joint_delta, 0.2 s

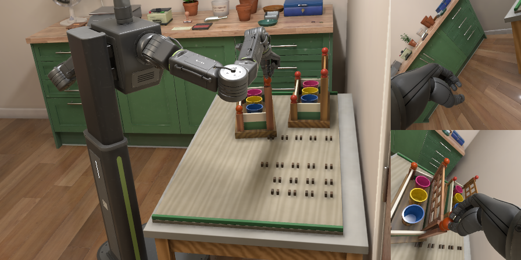R joints 42 71 -35 121 69 -69 21, 484 -279 275, 1 0 -100, 93 37 1, 6, tips 13 30 104, 20 49 105, 5 48 105, -8 34 56, -18 33 50. L joints -51 26 54 132 45 -65 12, 240 495 139, -1 3 -100, -90 -43 -1, 16, tips 12 -25 105, 20 -53 106, 5 -54 105, -8 -34 56, -18 -33 50. Torso joints 754. Base. Camera -662 -1671 910, 45 79 -43, 84 -54 -10

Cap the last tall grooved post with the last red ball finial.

R490496494495490510499502t500500500i500500500m500503501r500500500l500500499 L501501500501499499501499t500500500i500500500m499500500r500500500l500500500 B500500500
